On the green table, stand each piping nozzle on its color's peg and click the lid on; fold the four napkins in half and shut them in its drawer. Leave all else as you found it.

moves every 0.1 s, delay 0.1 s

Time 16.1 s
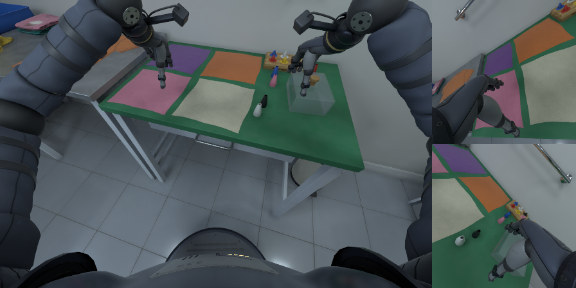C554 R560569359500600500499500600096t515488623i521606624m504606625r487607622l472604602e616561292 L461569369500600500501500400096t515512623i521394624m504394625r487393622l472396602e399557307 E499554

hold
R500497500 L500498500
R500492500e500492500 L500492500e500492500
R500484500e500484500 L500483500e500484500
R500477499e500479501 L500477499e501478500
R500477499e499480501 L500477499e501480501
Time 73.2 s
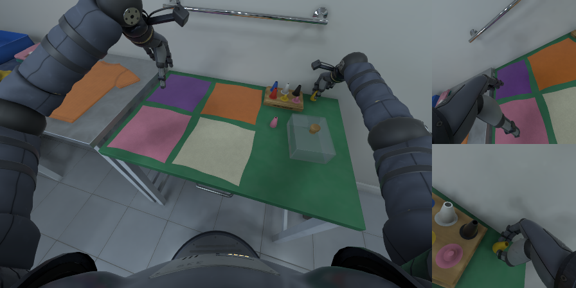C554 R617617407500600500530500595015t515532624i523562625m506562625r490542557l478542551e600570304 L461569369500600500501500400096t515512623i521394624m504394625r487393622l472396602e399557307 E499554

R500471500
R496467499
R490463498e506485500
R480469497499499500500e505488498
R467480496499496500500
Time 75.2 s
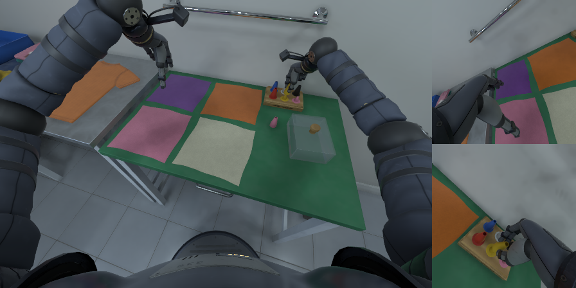C554 R580606403500600500515500599015t515532625i524562625m507561625r490543556l478542551e600573303 L461569369500600500501500400096t515512623i521394624m504394625r487393622l472396602e400557307 E499554

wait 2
R500501499
R500503499
R500505500e502498499
R500505500e502498499
R501504499e501502499
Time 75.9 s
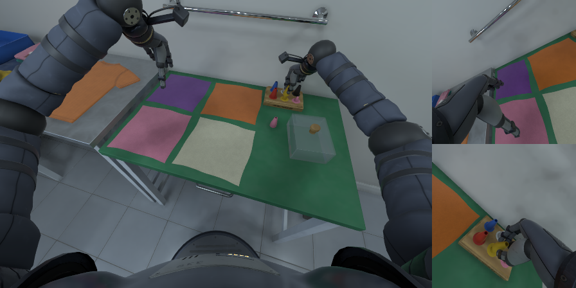C554 R580608402500600500515500599015t515532625i524562625m507561625r490543556l478542551e601572303 L461569369500600500501500400096t515512623i521394624m504394625r487393622l472396602e400557307 E499554

R500505499e500503499
R500505500
R500505500
R500505500
R500505500
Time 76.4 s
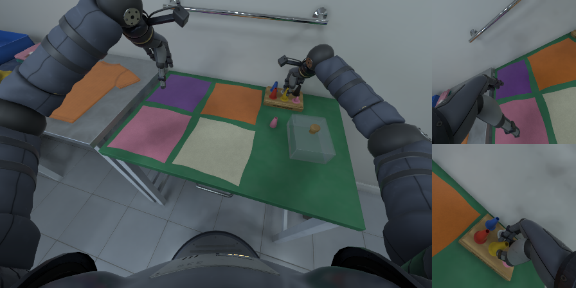C554 R580611402500600500515500599015t515532625i524562625m507561625r490543556l478542551e601574302 L461570369500600500501500400096t515512623i521394624m504394625r487393622l472396602e399557307 E499554

R500505500
R500504500
R500504500
R500503500
R500502500
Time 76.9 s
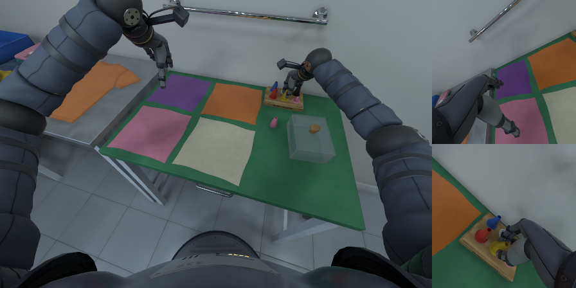C554 R580613402500600500515500599015t515532625i524562625m507561625r490543556l478542551e600575302 L461570369500600500501500400096t515512623i521394624m504394625r487393622l472396602e399557307 E499554

hold
hold
Rt501509498i500495499m499496499
Rt500503499i500498499m500499499
Rt500499500i500501500m500501500
Rt500498500i499502500m501502500
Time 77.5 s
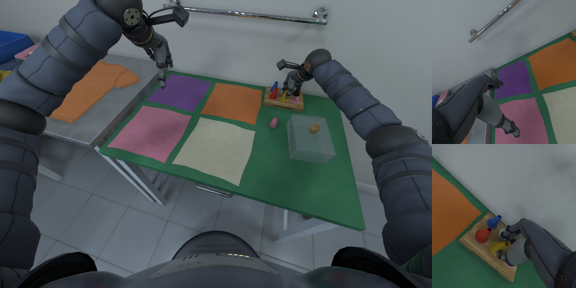C554 R580613402500600500515500599016t515531625i524562625m506562625r490543556l478542551e600575302 L461570369500600500501500400096t515512623i521394624m504394625r487393622l472396602e399557307 E499554

Rt500497500i499504500m500504500
Rt500496500i500504500m500505500
Rt500496500i500504500r500498504l501498502
Ri500502500r500499503l500499503
Ri500501500m500501500r500498507l501498506
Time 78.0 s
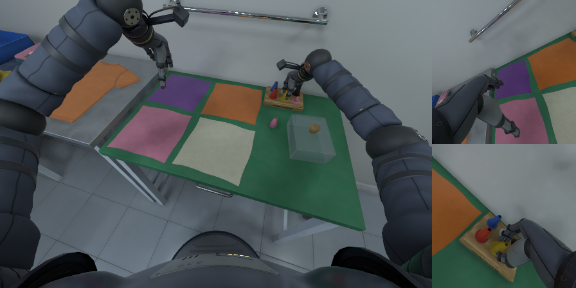C554 R580614402500600500515500599025t514527625i524567625m506567625r490542557l478541551e600575302 L461570369500600500501500400096t515512623i521394624m504394625r487393622l472396602e399557307 E499554

Rl500499504
Rr500500504
Rr500500502l500500502
Rr500500502
Rt501500500l501500502
Rr500500502
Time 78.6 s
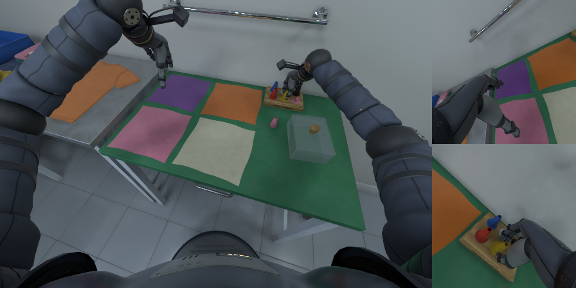C554 R580614402500600500515500599027t514526625i524568625m506568625r490541565l478539558e600575302 L461570369500600500501500400096t515512623i521394624m504394625r487393622l472396602e399557307 E499554

R500499499
R500496499
R500492500
R500485500
R499480499
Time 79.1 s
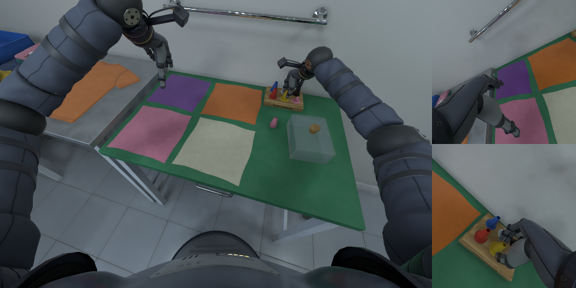C554 R580611402500600500515500599027t515526625i524568625m506568625r490541566l479539559e601574302 L461570369500600500501500400096t515512623i521394624m504394625r487393622l472396602e399557307 E499554

R497476494
R493476488t500497500i500503500m500503500
R489483479500495500500
R485493471500489500500
R482500466500488500500
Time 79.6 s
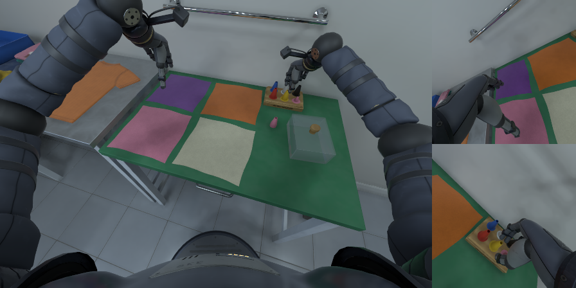C554 R577600395500600500510500599032t515523625i524570625m507570625r490541566l479539559e604572300 L461570369500600500501500400096t515512623i521394624m504394625r487393622l472396602e400557307 E499554

R480503462499489500500
R480503462499489500500e519502481
R481502465499489501500
R484504470499489501500
R487506476499490501500
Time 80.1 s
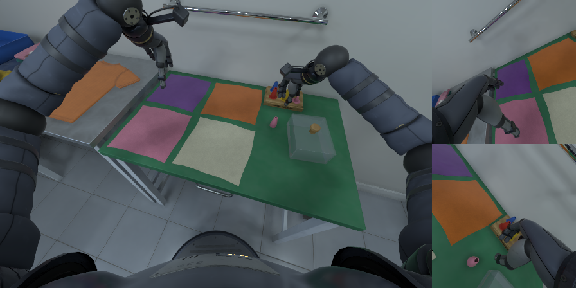C554 R565601375500600500487500599033t515523625i524571625m507571625r490541566l479539559e616574288 L461569369500600500501500400096t515512623i521394624m504394625r487393622l472396602e400557307 E499554

R490509482499493500500
R492512486500497500500
R494516490
R496519493
R499521496
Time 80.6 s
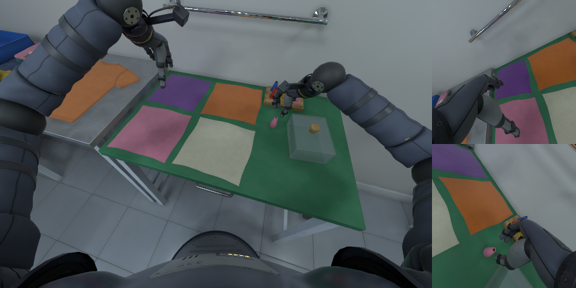C554 R561608368500600500481500598033t515523625i524571625m507571625r490541566l479539559e618576285 L461569369500600500501500400096t515512623i521394624m504394625r487393622l472396602e400557307 E499554

R500521499
R500520500
R500518500
R500514500
R499509500
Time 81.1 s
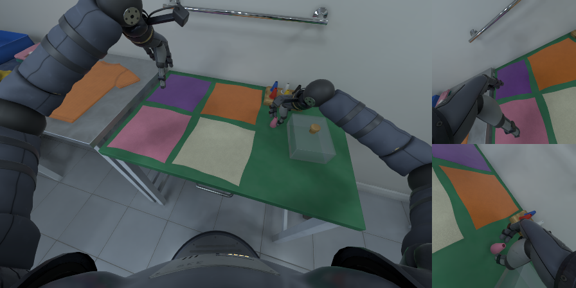C554 R561619367500600500481500598033t515523625i524571625m507571625r490541566l479539559e618581282 L461569369500600500501500400096t515512623i521394624m504394625r487393622l472396602e399557307 E499554

R500505500
hold
hold
Rt500506500i500496500m500495500
Rt500507500i500495500
Rt500507500i500495500m500495500
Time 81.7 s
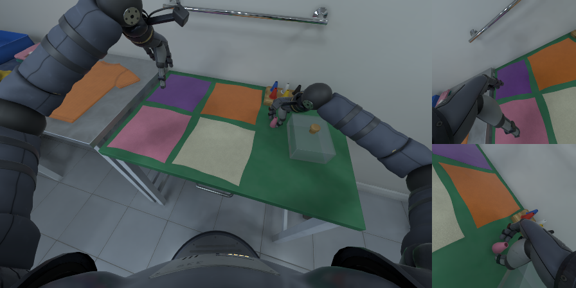C554 R561620367500600500481500598031t515524625i524570625m507570625r490541566l479539559e618581282 L461569369500600500501500400096t515512623i521394624m504394625r487393622l472396602e399557307 E499554

Rt500506500i500495500m500495500
Rt500505500i500495500m500495500
Rt500505500i500495500m500494500
Rt500502499i500499499m500499499
Rt500507498i500498499m500498499r500500499
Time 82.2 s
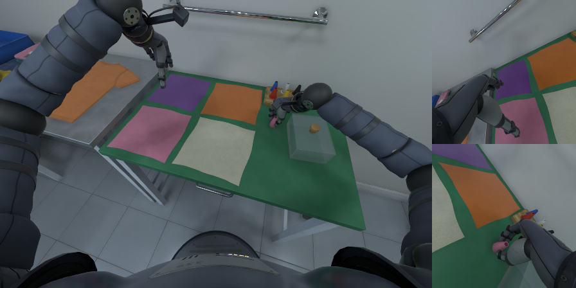C554 R561620367500600500481500598017t515531625i524563626m507562626r490541566l479539559e618581282 L461569369500600500501500400096t515512623i521394624m504394625r487393622l472396602e400557307 E499554

Rt501511496i499496498m499496497r500500497l500500498
Rt501513496i499494499m499494498
Rr500500497l501500497
Rt501511497i499494498r500500497
Rl501501498
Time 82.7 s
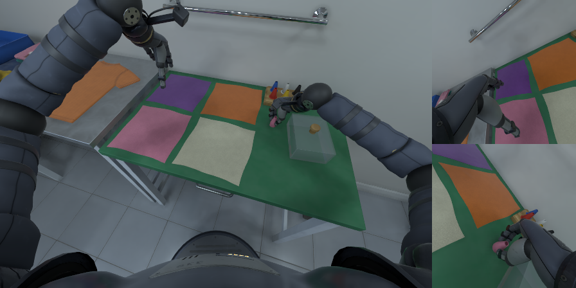C554 R561620367500600500481500598014t515533624i524563626m506562625r490540563l479539557e618581282 L461569369500600500501500400096t515512623i521394624m504394625r487393622l472396602e400557307 E499554

Ri499494498r500500497l500500498
hold
Rr500501497l500500498
hold
R500499500r500501497l500501498
R500496500
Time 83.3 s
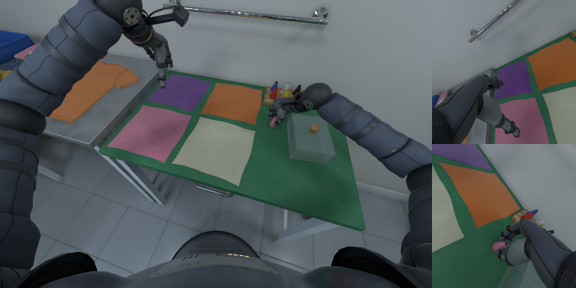C554 R561620367500600500481500598014t515533624i524563625m506562625r490541558l479540553e618581282 L461569369500600500501500400096t515512623i521394624m504394625r487393622l472396602e400557307 E499554

R499492500
R500487500t500511497r500501499l500501499
R500482500
R500476500
R501472500
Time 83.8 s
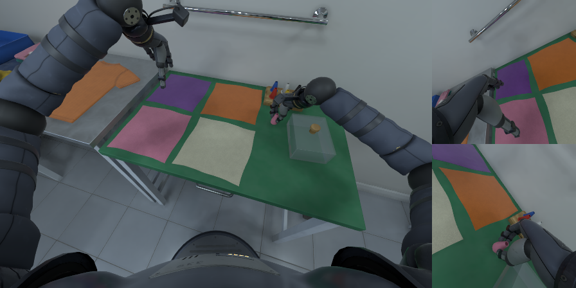C554 R561615367500600500481500598014t515533624i524563625m506562625r490542556l478541551e618580283 L461569369500600500501500400096t515512623i521394624m504394625r487393622l472396602e400557307 E499554

R504468504
R509467509e500484508
R517475517499505500500
R524486524499510500500
R528495529500511500500
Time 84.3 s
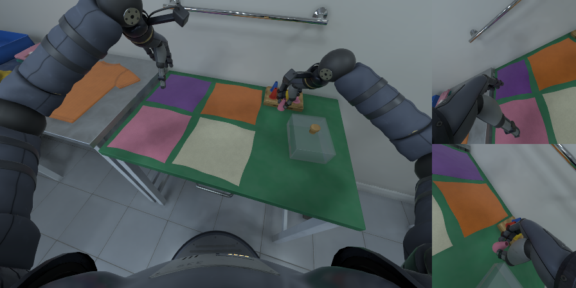C554 R566599371500600500484500599014t515533624i524563625m506562625r490542556l478542551e618573287 L461569369500600500501500400096t515512623i521394624m504394625r487393622l472396602e400557307 E499554

R530499531501510500500
R530500530501510500500
R529500529500510500500
R527500527500509499500
R523500523501507499500
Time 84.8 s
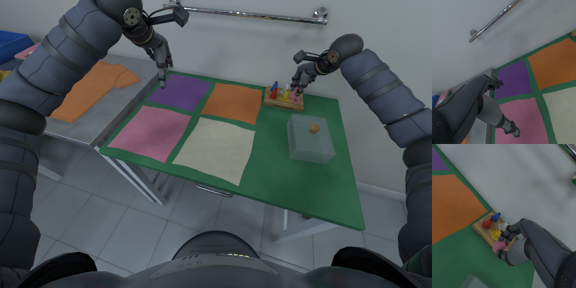C554 R582598388499600499504501600014t515533624i524563625m506562625r490542556l478542551e613571293 L461569369500600500501500400096t515512623i521394624m504394625r487393622l472396602e399557307 E499554

R517501517501507499500
R513502513501507500500
R510505511
R510509510
R506513506
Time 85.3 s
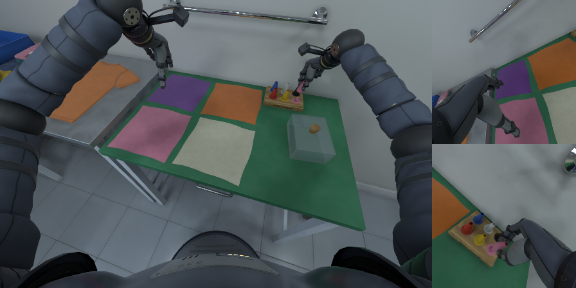C554 R592600397499600500515500599014t515533624i524563625m506562625r490542556l478542551e608570298 L461569369500600500501500400096t515512623i521394624m504394625r487393622l472396602e400557307 E499554

R502515502
R500512500
R500508499
R500504499
hold
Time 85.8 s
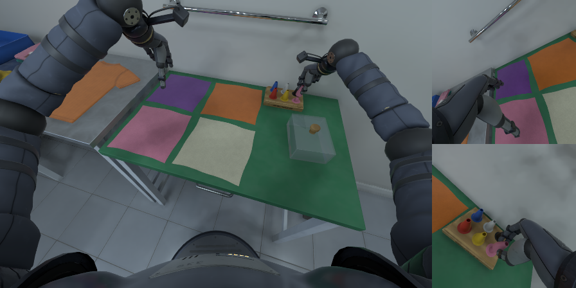C554 R593606398500600500515500599014t515533624i524563625m506562625r490542556l478542551e607573297 L461569369500600500501500400096t515512623i521394624m504394625r487393622l472396602e400557307 E499554

hold
R500500500
R500502500
R500503500
R500504500
R500505500
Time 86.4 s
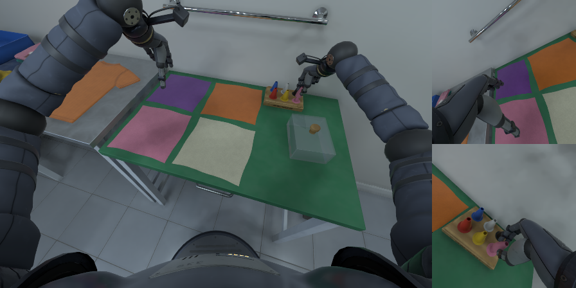C554 R593607398500600500515500599014t515533624i524563625m506562625r490542556l478542551e607573297 L461569369500600500501500400096t515512623i521394624m504394625r487393622l472396602e399557307 E499554

R500505500
R500505500
R500505500
R500505500
R500505500
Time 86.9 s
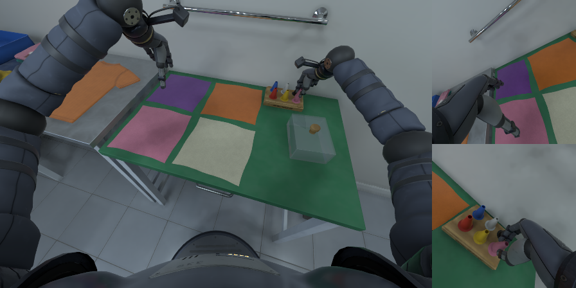C554 R593610399500600500515500599014t515533624i524563625m506562625r490542556l478542551e607574297 L461569369500600500501500400096t515512623i521394624m504394625r487393622l472396602e399557307 E499554

R500504500
R500504500
R500505500t502511497i499494498m501494497r500501499
R500505499
R500504499
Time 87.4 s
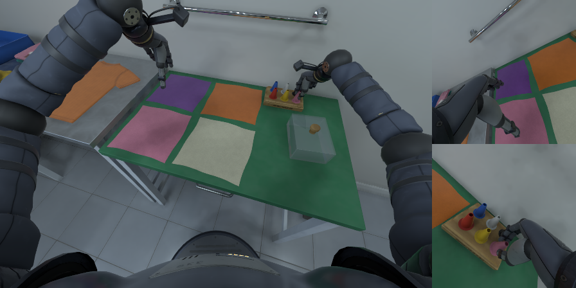C554 R593613399500600500515500599014t515533625i524563625m507562625r490543556l478542551e607575297 L461569369500600500501500400096t515512623i521394624m504394625r487393622l472396602e400557307 E499554

hold
hold
Rt500508497i499496499m499496498
Rt500503499i500498499m500499499
Rt500499500i500501500m500501500
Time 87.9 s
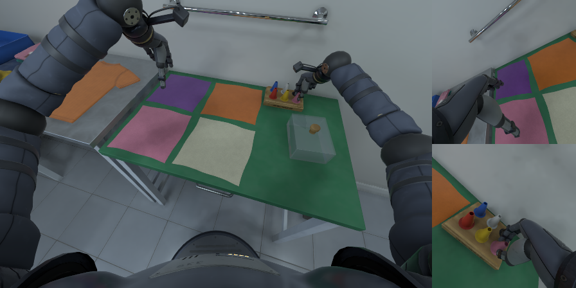C554 R593613398500600500515500599015t515532624i524563625m507562625r490543556l478542551e607576296 L461569369500600500501500400096t515512623i521394624m504394625r487393622l472396602e400557307 E499554

Rt500498500i500502500m501502500
Rt500497500i500503500m500503500
Rt500496500i500504500m500504500
Rt500495500i500504500m500504500r500498504l500499501
Ri500501500m500503500l501498505
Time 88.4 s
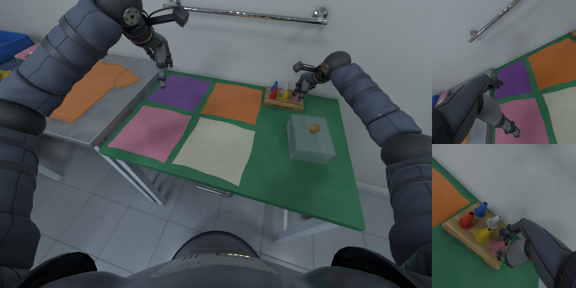C554 R593613398500600500515500599023t515528625i524567625m507566625r490543556l478542551e607576296 L461569369500600500501500400096t515512623i521394624m504394625r487393622l472396602e400557307 E499554

Rt500498500r500498507l500499504
Rm499500500l500499503
Rr500500504l500500502
Rr500500502
Ri500501500r500500502l501500502
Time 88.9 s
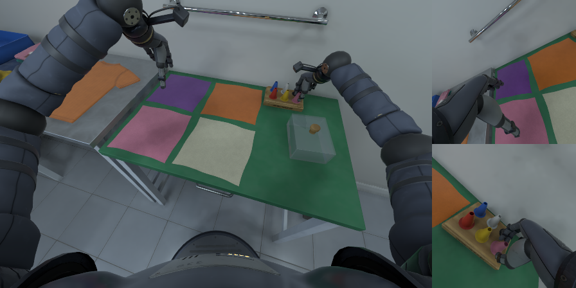C554 R593613398500600500515500599027t515525625i524567625m506568625r490541564l478540556e607576296 L461569369500600500501500400096t515512623i521394624m504394625r487393622l472396602e400557307 E499554

R500499500r500500502
R500495500l500500502
R500491500
R500484500l500500501e502491502
R500478499e503488503
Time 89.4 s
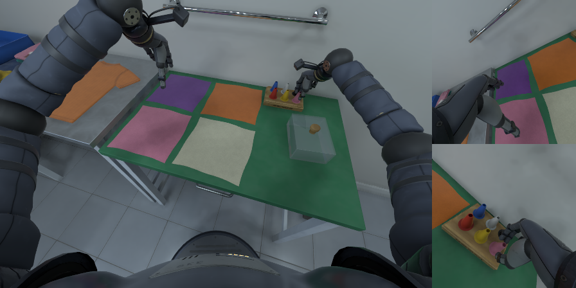C554 R593611398500600500515500599028t515525625i524568625m506568625r490541566l478540559e607575297 L461569369500600500501500400096t515512623i521394624m504394625r487393622l472396602e399557307 E499554

R499470497
R499468494t500496500i500504500m500505500
R499475489500495500500t500488500i500512501m500513501
R498486485500489500500i500511500m500512500
R499494482500485500500
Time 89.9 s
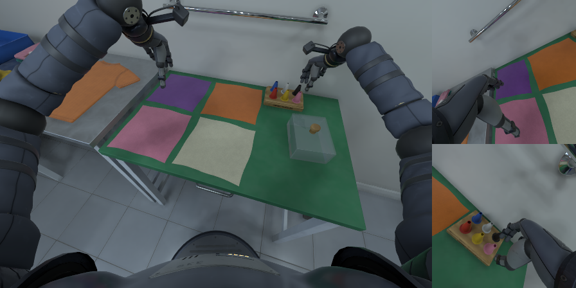C554 R592596394500600500507500600047t515516625i524578626m506578626r490541566l478540559e612569295 L461569369500600500501500400096t515512623i521394624m504394625r487393622l472396602e400557307 E499554

R499497481500482500500
R498498479500481500500
R497498476499482500500
R497498475499482500500
R498498475500482501500
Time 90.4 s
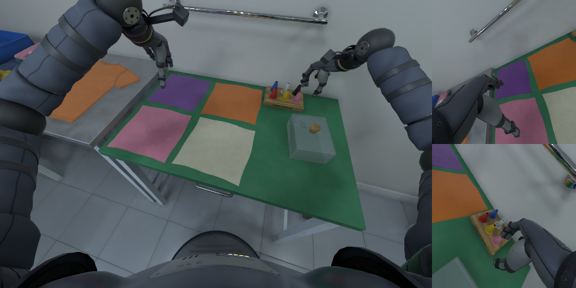C554 R591595383501600500477500597052t515513625i524580625m506581625r490541566l478540559e618569288 L461569369500600500501500400096t515512623i521394624m504394625r487393622l472396602e400557307 E499554

R498499475500482501500
R498498476499482500500
R497498476499482500500
R497498476500482501500e510495486
R498499475499481501500
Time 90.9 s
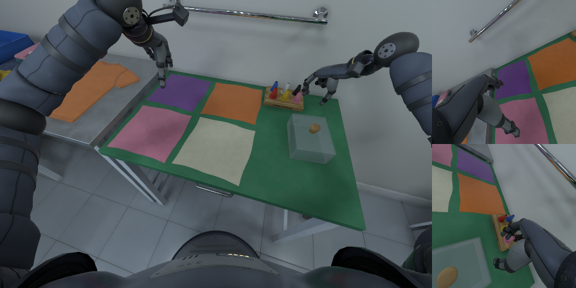C554 R589594370500600501445500583052t515513625i524580625m506581625r490541566l478540559e624569279 L461569369500600500501500400096t515512623i521394624m504394625r487393622l472396602e400557307 E499554

R498498475499482500500
R498498476500482500500
R498499476500482500500
R498498476499482500500
R498498476499482500500
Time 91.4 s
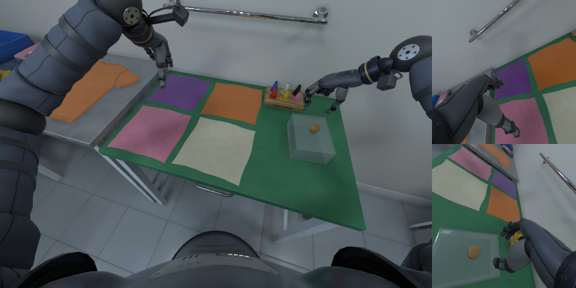C554 R588593356501600501419500559052t515513625i524580625m506581625r490541566l478540559e628568272 L461569369500600500501500400096t515512623i521394624m504394625r487393622l472396602e400557307 E499554

R498499481499484501500
R498499486499486501500
R499500491500488500500
R499501494500490500500
R499505492
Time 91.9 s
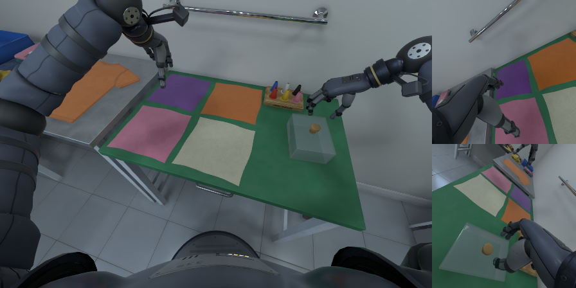C554 R587593347500600500406500533052t515513625i524580625m506581625r490541566l478540559e629568270 L461569369500600500501500400096t515512623i521394624m504394625r487393622l472396602e400557307 E499554

R499509489
R499513491
R500516496
R500518499
R500518500
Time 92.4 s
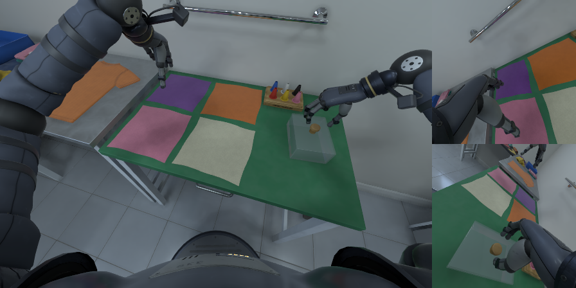C554 R587599344500600500405500533052t515513625i524580625m506581625r490541566l478540559e631568266 L461569369500600500501500400096t515512623i521394624m504394625r487393622l472396602e400557307 E499554

R500514500
R500509499
R500505500
hold
R500500500
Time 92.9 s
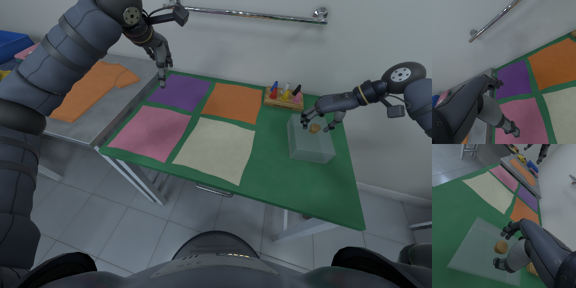C554 R587605344500600500405500533052t515513625i524580625m506581625r490541566l478540559e631570265 L461569369500600500501500400096t515512623i521394624m504394625r487393622l472396602e400557307 E499554

Rt500505500i500496500m500496500
Rt500506500i500495500m500495500
hold
Rt500505500i500496500m500496500
Rt500504500i500496500m500496500
Rt500504500i500496500m500496500
